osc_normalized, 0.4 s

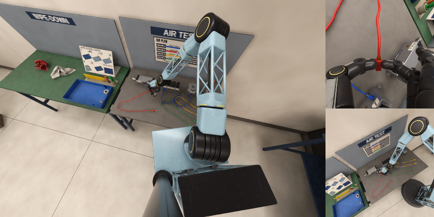R 693 234 149, 29 47 -84, 85 27 45, 8, tips 0 -18 158, 30 94 176, 0 13 160, -30 95 176. Camera 2 196 1092, 45 -6 -89, -13 -99 0

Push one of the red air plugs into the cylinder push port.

[0.186, 0.043, 0.001, 0.122, -0.311, 0.253, 1.00, 0.000, 0.000, 0.000, 0.000, 0.000, 0.000, 0.000, 0.000, 0.000, 0.000, 0.000, 0.000]
